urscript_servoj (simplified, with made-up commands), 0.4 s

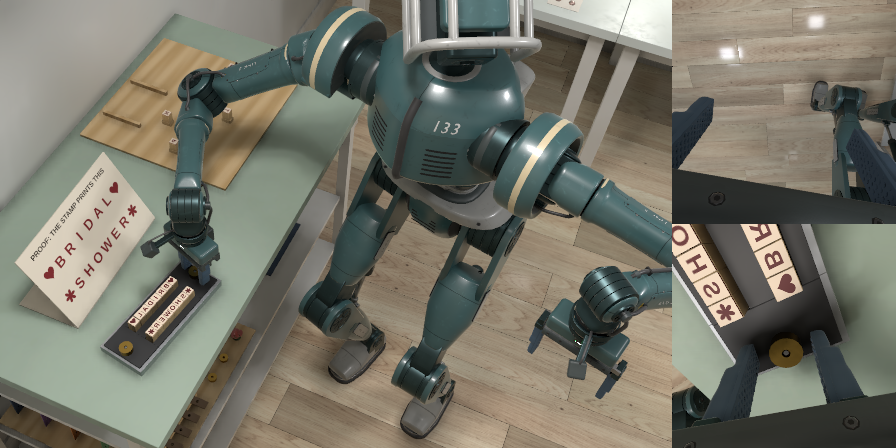R joints 38 50 -50 105 -121 94 46, 425 -272 38, 0 0 -100, -8 -100 0, 44. L joints -42 84 68 120 100 -115 27, 296 433 302, 0 0 -100, 0 -100 0, 110. Torso joints 380. Base. Camera 1044 499 1456, -50 -35 -79, -63 78 5
right: servoj([0.6601, 0.8782, -0.8645, 1.8252, -2.1058, 1.6367, 0.8079])
right: rq_move(154)
left: servoj([-0.7280, 1.4666, 1.1926, 2.0945, 1.7431, -2.0081, 0.4738])
left: rq_move(0)
set_torso([0.380])
set_base([0.000, 0.000, 0.0000])

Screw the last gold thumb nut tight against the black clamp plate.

right: servoj([0.7095, 0.8939, -0.8359, 1.8711, -2.0517, 1.7117, 0.8292])
right: rq_move(61)
